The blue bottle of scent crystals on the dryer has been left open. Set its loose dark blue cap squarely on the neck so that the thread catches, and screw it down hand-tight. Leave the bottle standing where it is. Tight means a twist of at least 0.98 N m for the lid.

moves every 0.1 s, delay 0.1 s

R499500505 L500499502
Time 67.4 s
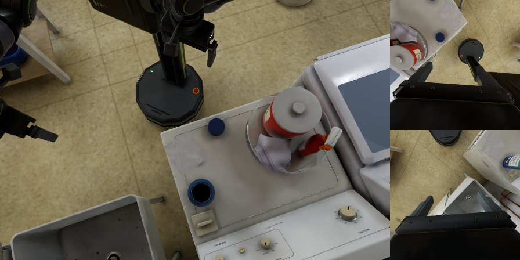C576 R395641287500600500590500456110e388612356 L492642337500600500410500544110e554598373

R499498505 L499497502
R499491505e500492499 L499490502e499490499
R499482505e500484499 L499481503e500483496
R499476505e500478500 L499476503e500477498
R499475505e500477500 L500474502e498475501
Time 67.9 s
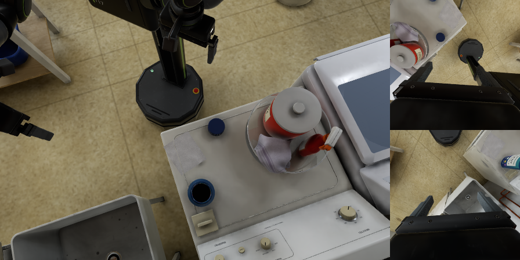C576 R395635287500600500590500456110e388608356 L492636337500600500410500544110e554593373

R499475505e500477501 L500473502e497475502
R499478505e500479500 L499477502e499478498
R499484504e500483498 L499483501e503485491
R500493504 L500492501
hold
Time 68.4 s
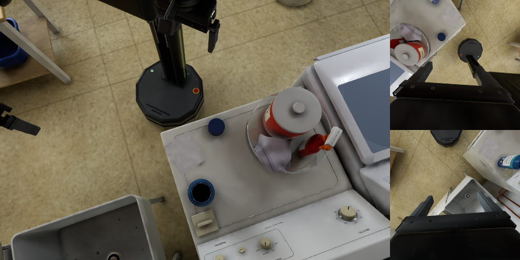C576 R395624287500600500590500456110e388595356 L492624337500600500410500544110e554581373

hold
hold
R498499506
L498499503
L494503496499495503500
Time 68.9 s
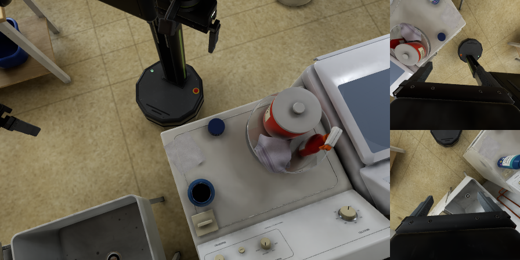C576 R395624287500600500590500456110e388595356 L492624337500600500410500544110e555581373

L488509488499490507500
L485513484500487509500
L484513485500486509500
L483511487500487509500
L483510489501487509500
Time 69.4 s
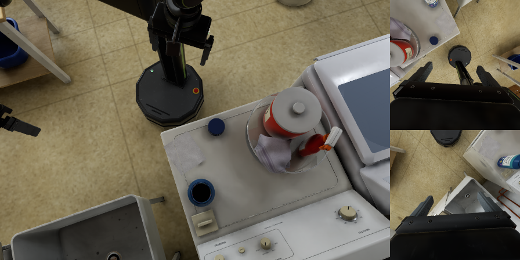C576 R395624287500600500590500456110e388595356 L485630329486599498404487525110e556585365

L483510490501487509500
L483510489501487509500
L484510489502487510500
L484509490503487510500
L484509490504487510500
